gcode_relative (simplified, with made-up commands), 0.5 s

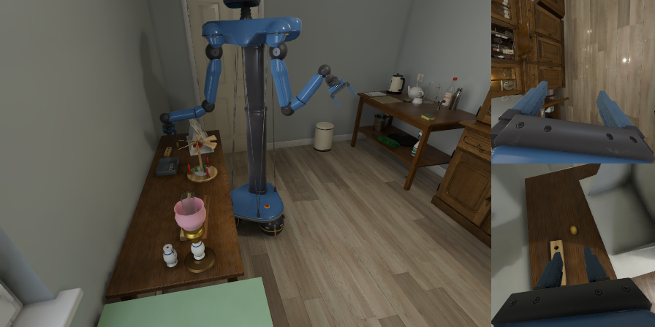R 192 -602 914, -49 -25 -84, -47 88 1, 42. L 68 649 1229, -2 68 -74, 17 -72 -67, 94. Base. Camera 1670 575 1668, -81 -31 -50, -33 94 -5

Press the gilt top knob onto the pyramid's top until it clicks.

T1 G91 G1 X-64.9 Y-34.8 Z-44.9 A-0.1 B-1.4 C-16.6 S41.8
